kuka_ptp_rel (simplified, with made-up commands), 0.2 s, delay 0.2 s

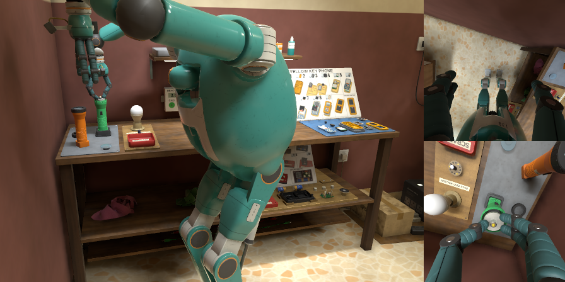R joints 79 124 -92 103 110 -62 -16, 287 -607 906, 1 0 -100, 99 13 1, 19, tips 0 -18 146, 12 17 146, -12 18 147. L joints 113 39 -59 93 -77 106 -8, 439 11 1089, 0 0 -100, 0 -100 0, 126, tips 0 75 145, 12 -74 147, -12 -74 147. Torso joints 448. Base. Camera 592 979 1221, -46 -83 -32, -88 48 2

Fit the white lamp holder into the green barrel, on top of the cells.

R: PTP_REL {A1 0.02, A2 0.19, A3 -0.10, A4 0.09, A5 0.08, A6 0.11, A7 -0.16}
R: GRIP(121.7)
R: SET_thumb({thumb_x 0.0, thumb_y -23.3, thumb_z -5.0})
R: SET_index({index_x 0.0, index_y 21.2, index_z -3.0})
R: SET_middle({middle_x 0.0, middle_y 24.2, middle_z -4.0})
L: PTP_REL {A1 0.09, A2 0.00, A3 0.04, A4 0.22, A5 0.07, A6 0.02, A7 0.26}
SET_base({forward 0.1, left -0.1, turn_left 0.06})
